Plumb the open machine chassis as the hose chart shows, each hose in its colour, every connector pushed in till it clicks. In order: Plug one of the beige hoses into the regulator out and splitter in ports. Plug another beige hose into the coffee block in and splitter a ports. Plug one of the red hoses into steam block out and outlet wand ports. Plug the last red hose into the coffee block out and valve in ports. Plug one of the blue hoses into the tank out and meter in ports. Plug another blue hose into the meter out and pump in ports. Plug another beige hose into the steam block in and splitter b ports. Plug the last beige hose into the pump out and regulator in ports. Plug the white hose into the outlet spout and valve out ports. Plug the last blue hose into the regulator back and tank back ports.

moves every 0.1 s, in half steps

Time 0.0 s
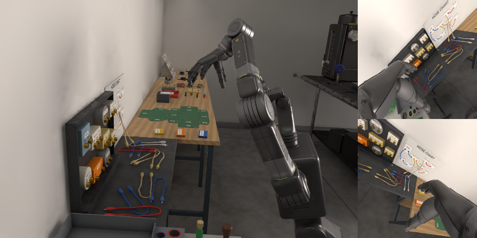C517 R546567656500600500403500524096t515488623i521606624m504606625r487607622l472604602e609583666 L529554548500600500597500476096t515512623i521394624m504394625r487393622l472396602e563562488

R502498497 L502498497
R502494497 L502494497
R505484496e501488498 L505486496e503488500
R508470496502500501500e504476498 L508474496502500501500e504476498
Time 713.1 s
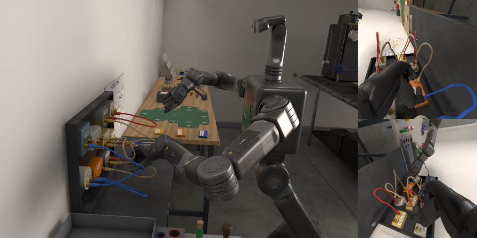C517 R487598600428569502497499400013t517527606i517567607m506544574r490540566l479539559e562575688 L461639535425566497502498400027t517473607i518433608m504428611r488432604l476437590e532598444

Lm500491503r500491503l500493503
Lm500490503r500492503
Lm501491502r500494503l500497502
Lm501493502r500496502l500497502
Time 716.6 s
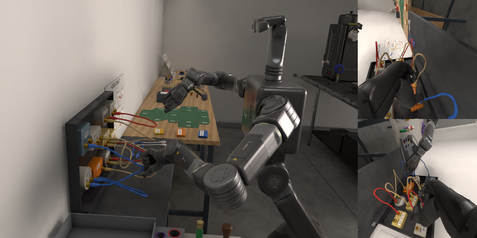C517 R487598600428569502497499400013t517527606i517567607m506544574r490540566l479539559e562575688 L471643535425566498502498400009t517471606i518436607m506457575r490460567l479461560e537603442

hold
hold
L504498511501506498500
L509498522502512497500
L510500540503518492500
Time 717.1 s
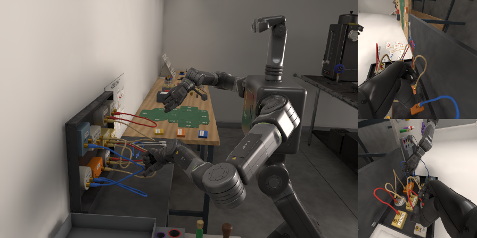C517 R487598600428569502497499400013t517527606i517567607m506544574r490540566l479539559e562575688 L471643538426567501498499400010t517471606i518436608m506457574r490460566l479461560e536602442

L511502556504524491500
L504504575507526490500
L493508587509526492500
L478512591508522493500
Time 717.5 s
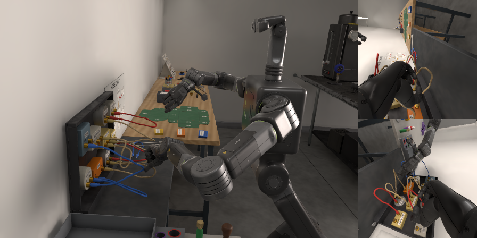C517 R487598600428569502497499400013t517527606i517567607m506544574r490540566l479539559e562575688 L472644550431571514483503402010t517471606i518436608m506457574r490460566l479461560e527600450

L465514584505518496500e439480572
L456514567504510498500
L451512546503504500500
L460514530
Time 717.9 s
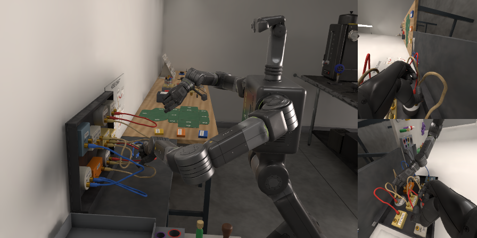C517 R487598601428569502497499400013t517527606i517567607m506544574r490540566l479539559e562575688 L463648568435572524472507404010t517471606i518436608m506457574r490460566l479461560e516596464

L470514517
L481514509
L488508506
hold
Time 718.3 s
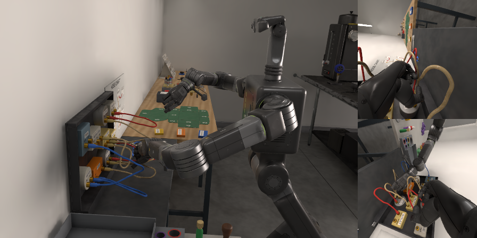C517 R487598600428569502497499400013t517527606i517567607m506544574r490540566l479539559e562575688 L458651571435572524472507404010t517471606i518436608m506457574r490460566l479461560e513596469

hold
L501498496
hold
hold
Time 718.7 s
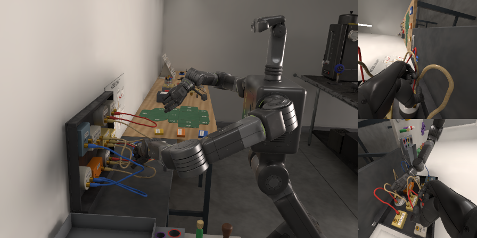C517 R487598600428569502497499400013t517527606i517567607m506544574r490540566l479539559e562575688 L458651571435572524472507404010t517471606i518436608m506457574r490460566l479461560e513596469

hold
Lt500495500i501505500
hold
Li500505500
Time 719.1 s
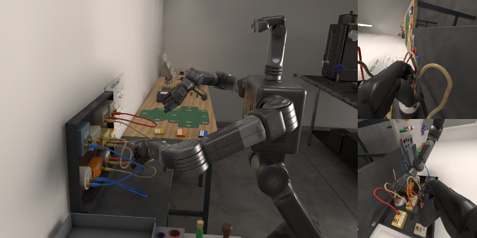C517 R487598600428569502497499400013t517527606i517567607m506544574r490540566l479539559e562575688 L458651571435572524472507404005t517468606i518439608m506457574r490460566l479461560e513596469

Li500505500
Lt500499500i500505500
Lt500498500i501505500
Lt500497500i501505500
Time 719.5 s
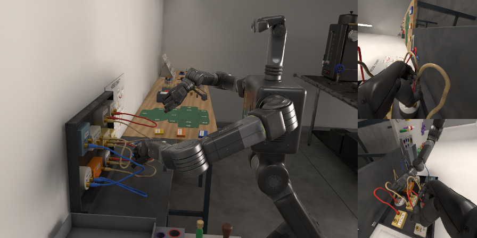C517 R487598600428569502497499400013t517527606i517567607m506544574r490540566l479539559e562575688 L458651571435572524472507404000t517465606i519444608m506457574r490460566l479461560e513596469

Lt500497500i501505499
Lt500496500i500505499
Li500506498
Lt500501500i500501499
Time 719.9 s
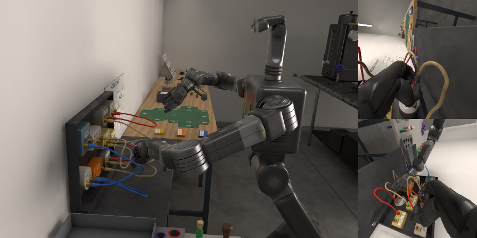C517 R487598600428569502497499400013t517527606i517567607m506544574r490540566l479539559e562575688 L458651571435572524472507404000t518464607i519447609m506457574r490460566l479461560e513596469

Lt501494496i502508495m500500499r500500499l500500499
Lt502488493i503513491m500500497r500500497l501500497
Lt502484491i503516489
L507496498m500500497r500500497l501499497
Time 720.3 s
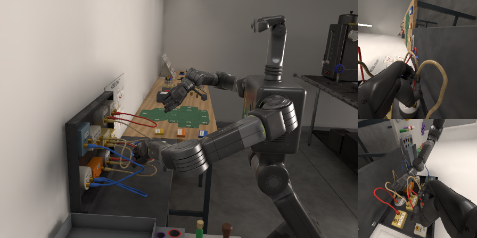C517 R487598600428569502497499400013t517527606i517567607m506544574r490540566l479539559e562575688 L458651571435572524472507404000t518463605i519448608m506457572r490460563l479461557e513596469

L512494494499500502500m500500497r500500497
L521492488497498500500m500500497l500500498
L529490484497496500500m500500497r500500497l500500498
L539492481498494499500m500500497l500500498
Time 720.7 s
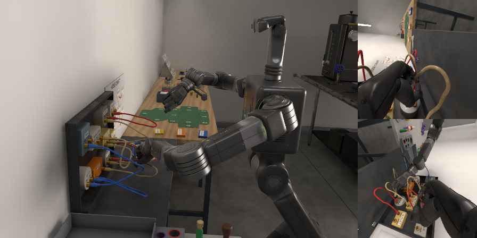C517 R487598600428569502497499400013t517527606i517567607m506544574r490540566l479539559e562575688 L461650569434572522473505404000t518463605i519448608m506457568r490460560l479460554e515598466

L549496474496490499500m500500497r500499497l500499498
L556506474494486498500m500500497l500499498
L558522478494484498500r500499498l500499498
L551542485494484498500m500499498
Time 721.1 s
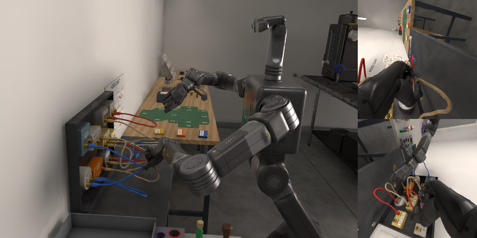C517 R487598600428569502497499400013t517527606i517567607m506544574r490540566l479539559e562575688 L472652565434573514482502402000t518463605i519448608m506457564r490459557l478459552e522606461

L538558496496486499500r499499499l500499499
L522562504496490499500m500499499
L509556504498494499500r500499499
L500544503500496500500r500499499
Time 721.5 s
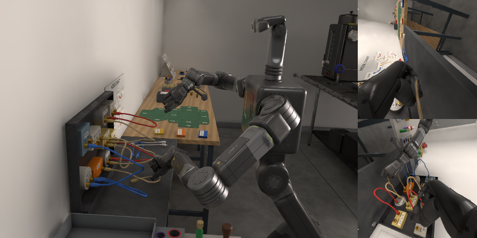C517 R487598600428569502497499400013t517527606i517567607m506544574r490540566l479539559e562575688 L477664564434574507489500401000t518463605i519448608m506455563r490458556l478458551e528617464

L500532503
L500524500
L500518500
L500512500
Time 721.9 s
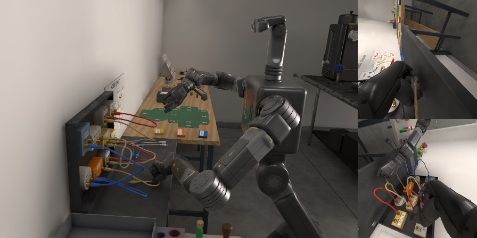C517 R487598600428569502497499400013t517527606i517567607m506544574r490540566l479539559e562575688 L477670565433574506490500400000t518463605i519448608m506455563r490457556l478458551e530620465

hold
L501500498
Lt501486493i502513491
Lt501491496i502509495m500499499
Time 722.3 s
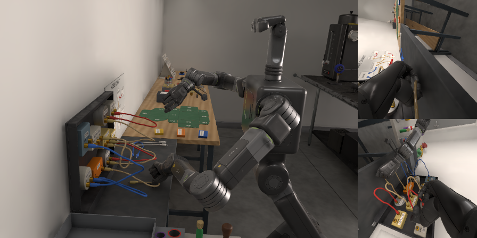C517 R487598600428569502497499400013t517527606i517567607m506544574r490540566l479539559e562575688 L477671565433574507490500400000t518463605i520448608m506455563r490457556l478458551e530620466

hold
Lt500495498i501504497m500500502r500501502l500501501
Lt500502500i500495499m500501504r500502506l501501503
Lt500507502i499488500m500503508l501502507
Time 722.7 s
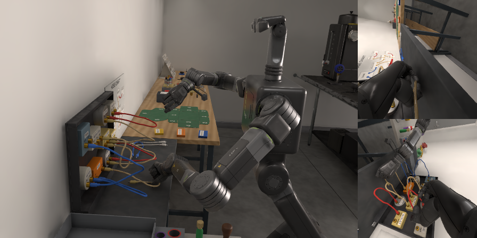C517 R487598600428569502497499400013t517527606i517567607m506544574r490540566l479539559e562575688 L477671565433574506490500400000t518464605i519445607m506456565r490459560l478459553e530620466

Lt500509502i499488500m500501508l500502504
Lt500507501i498490501m500500507r500500502l500501502
Lt500505500i499494500r500500502l500500502
Li499499500r500500502
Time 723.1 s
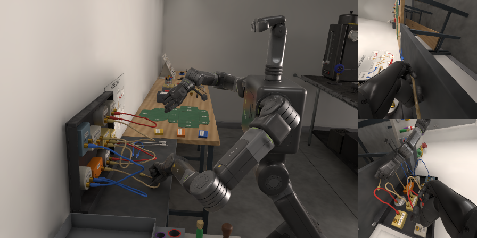C517 R487598600428569502497499400013t517527606i517567607m506544574r490540566l479539559e562575688 L477671565433574506490500400013t517473607i517432608m506456574r490459563l478460558e530620466

L500498497t500500499r500500503l501500503
L494498498t501493498i501507498m500500499r500500501l501500500
L488496499t501487495i502511495m500500497r500500498l501500498
L483494500t502485494i503514493
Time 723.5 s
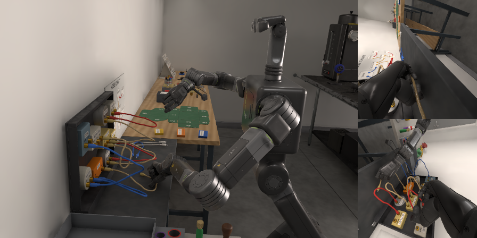C517 R487598600428569502497499400013t517527606i517567607m506544574r490540566l479539559e562575688 L475671565433574507490500400000t518464603i519441605m506457571r490459563l479460557e529620466

L482494501t501491497i502508497m500500497r500500497l500500497
L486496499t500498501i500502501m500500497r500500497
Lt499502502i499499502m500500497l500500498
Lt499502502i499499502m500500497r500499497l501499498
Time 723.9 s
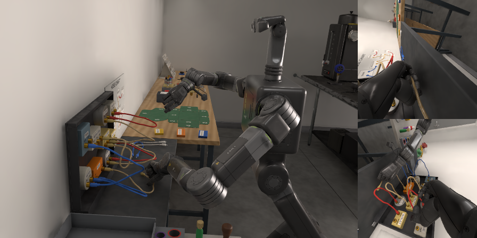C517 R487598600428569502497499400013t517527606i517567607m506544574r490540566l479539559e562575688 L473670565433574506490500400000t518459603i519445604m506456568r490460560l479460555e528618467

Lm500500497l501499498
Lt500501502i500500502r500499498l500499498
Lm500499499
Lt500501501i500499501m500499501r500499500l500500501
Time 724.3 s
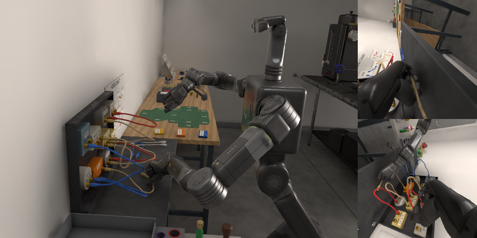C517 R487598600428569502497499400013t517527606i517567607m506544574r490540566l479539559e562575688 L473670565433574506490500400000t518461605i519444607m507456565r490458558l479459553e528618467

Lt500506502i499494501m500500503r500500502
Lt498516504i497484503m500500506
Lt498520504i497479502m500500506r500501506l501502504
Lt498518501i498484501m500500506r500501504
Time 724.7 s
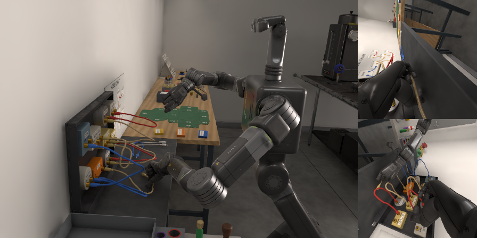C517 R487598600428569502497499400013t517527606i517567607m506544574r490540566l479539559e562575688 L473670565433574506490500400023t516479609i516425609m507456572r490459562l479461556e528618467

Lr499500504
Lr500500502l500500502
Lr500500502
hold
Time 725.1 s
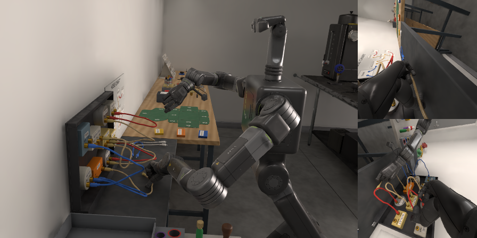C517 R487598600428569502497499400013t517527606i517567607m506544574r490540566l479539559e562575688 L473670565433574506490500400032t515486608i516421609m507456574r490459565l479461559e528618467

L501496498l500500501
L501492498
L502486497
L502484497
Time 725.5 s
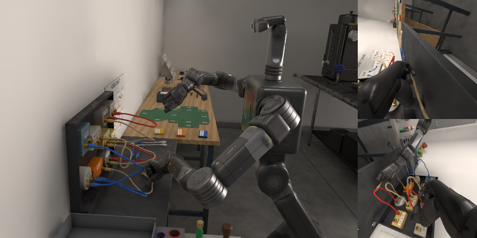C517 R487598600428569502497499400013t517527606i517567607m506544574r490540566l479539559e562575688 L473669565433574507490500400032t515486608i516421609m507456574r490459566l479461560e528618466

L504480495
L504478495
L504482495
hold
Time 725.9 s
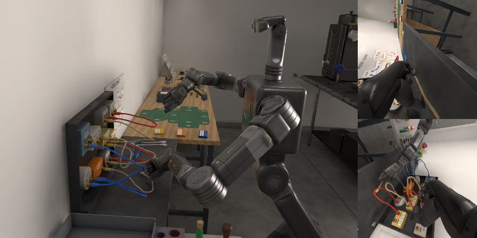C517 R487598600428569502497499400013t517527606i517567607m506544574r490540566l479539559e562575688 L473665564433574506490500400032t515486608i516421609m507456574r490459566l479461560e527616465

L500498497
hold
hold
hold
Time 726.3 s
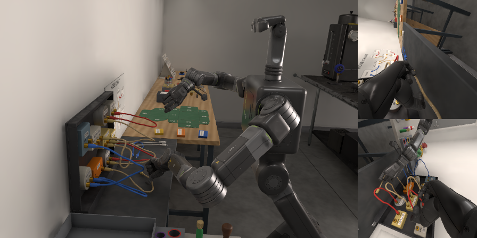C517 R487598600428569502497499400013t517527606i517567607m506544574r490540566l479539559e562575688 L473665564433574506490500400032t515486608i516421609m507456574r490459566l479461560e527616465

hold
Ri500499500 L505480494t500499498i500501498
Rt500501500 L510462487500498503500t501494498i501506498
Rt500506498i501494498m500500498r500500498l500500499 L520444470501496506500t502488498i502511499
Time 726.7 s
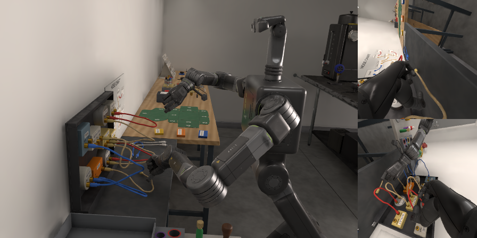C517 R487598600428569502497499400012t517528606i517566607m506544574r490540566l479539559e562575688 L474660563432573506491500400026t516482607i516425608m507456574r490459566l479461560e527615463

R502500497t500501500i500499500m500499500r500499500l501500500 L530438453501496506500t502488499i502512500
R508512489500506500500t501506498i501494498m500500498r500500499l500500499 L536438432501494506500t501495500i500500499
R515526479501514498500t500499501i500501501m500500501r500500501l500500501 L538448419501492506500t500500499i500502498m500500499r500500499l500500499
R522544467501522498500 L534456411499492504500t499506500i500503500m499500500r500500501l501500500
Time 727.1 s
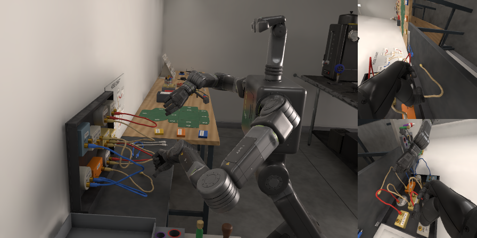C517 R489602598428570507490500400006t518532605i518563607m506543573r490540565l479539559e560576687 L481649549429571503496500400016t517474606i517431606m506456574r490459565l479461559e534611451

R525556459500526500500 L527460406499496504500t500500501i500504501r500500501l501500500
R519552461500524500500 L519462404500498503500t500497500i500503501l500500501
R508528479500516500500 L511466408
L506478442t500497500i500501500
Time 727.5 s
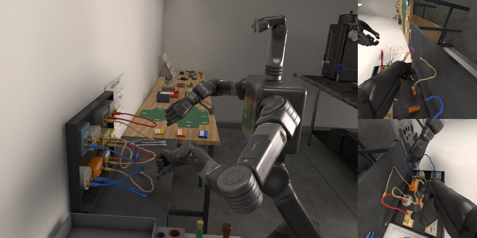C517 R492610593430570517476500403009t517530606i518564607m506543574r490540566l479539560e552584682 L485642530428569502497500400013t517473606i518435608m506456574r490459566l479461560e545600434

Lt501495498i501506497m501500499r500500498l500500498
Lt500499500i500501500m501500500r500501500l501500500
Lt500498499i500503499
Lt500501501i499498501m500500501r500500501l500500501
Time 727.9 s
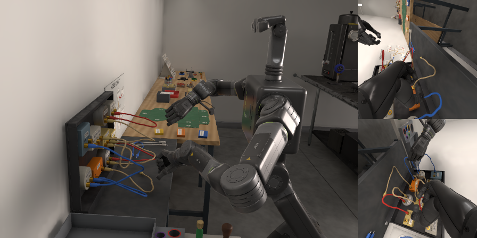C517 R492610593430570517476500403009t517530606i518564607m506543574r490540566l479539560e552584682 L485641529428569502497500400008t517470605i518438607m507456574r490460566l479461560e547598432

Li500498501
hold
R500498500
hold
L500498500
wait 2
R494516491 L501494481
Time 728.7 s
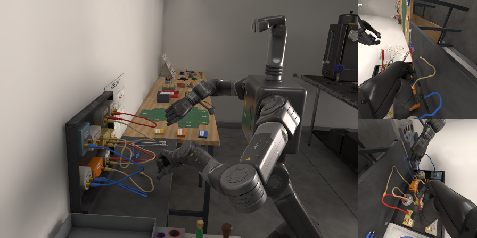C517 R492610593430569517476500403009t517530606i518564607m506543574r490540566l479539560e552584682 L485641529428569502497500400010t517471606i518435608m507456574r490460566l479461560e547598432

R489536482 L503486462500498500500
R484556468500504500500 L503480442
R481570456500508500500 L502474430
R484580444502514501500 L501474421
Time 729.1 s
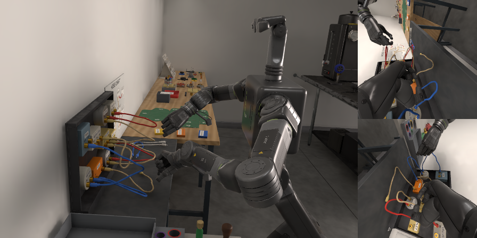C517 R488623586431570520473500404009t517530606i518564607m506543574r490540566l479539560e546593677 L486637516428569501498500400010t517471606i518435608m507456574r490460566l479461560e554590426

R488582436502522501500 L500474423
R492576434499528502500e450588406 L499478434
R493570435499534502500e458584399 L500484450
R490562443500536500500 L499490474
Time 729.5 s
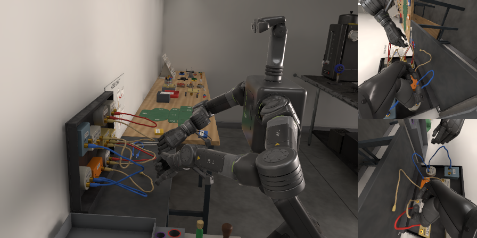C517 R487639573436569534453500412009t517530606i518564607m506543574r490540566l479539560e536611658 L486633504428569502498500400010t517471606i518435608m507456574r490460566l479461560e564580420

R487556450500538500500
R485548459500538500500
R485544466500536500500 L500498503
R481540471500536500500
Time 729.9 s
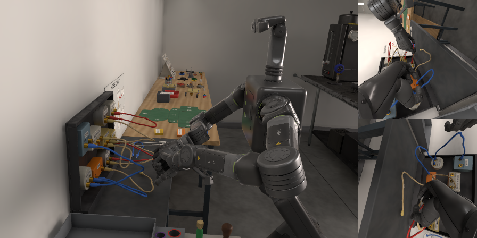C517 R484649565448570550431501427009t517530606i518564607m506543574r490540566l479539560e533623639 L485633503428569502498500400010t517471606i518435608m507456574r490460566l479461560e565579420

R479540477500536500500
R477536488499536502500
R474536498499534502500
R472534507500528500500
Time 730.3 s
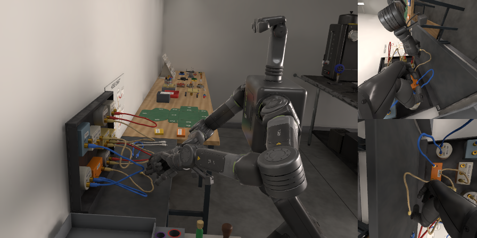C517 R479657563462570561415500447009t517530606i518564607m506543574r490540566l479539560e533628625 L485633503428569502498500400010t517471606i518435608m507456574r490460566l479461560e565579420

R474536515500524500500
R478538523500518500500e502502491
R480540530500512500500
R480536537500506500500
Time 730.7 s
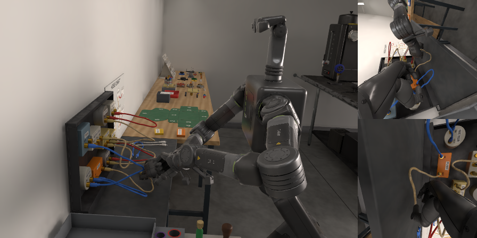C517 R475665568470569565410501457009t517530606i518564607m506543574r490540566l479539560e533629622 L485633503428569502498500400010t517471606i518435608m507456574r490460566l479461560e565579420

R479532542
R478522543499500502500
R475514544
R476508539
